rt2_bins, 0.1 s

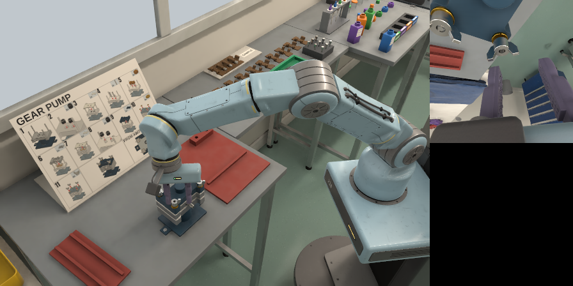R 678 100 160, -2 30 -95, -99 11 5, 38. Base. Camera 640 688 884, -9 -73 -68, -99 12 0

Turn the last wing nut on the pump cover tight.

0 127 129 127 116 127 124 120 128 128 128
